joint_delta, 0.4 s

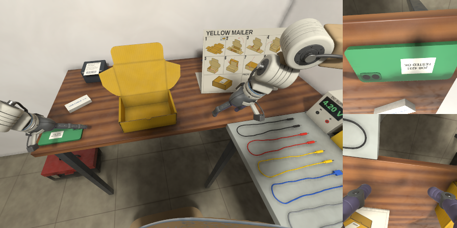R joints 102 52 -101 118 -72 -10 58, 422 -291 977, 32 10 -94, -13 99 6, 80, tips 0 -49 146, 0 48 146. L joints 88 49 -106 88 -52 -15 34, 518 365 892, 41 -2 -91, 3 100 -1, 126, tips 0 102 127, 0 -102 130. Torso joints 540. Base. Camera 96 -14 1405, 63 -12 -76, -19 -98 0

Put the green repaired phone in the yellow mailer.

R500499500499499501500501t500500500i500500500 L495507500502507490502500t500498500i500501499 B500500500
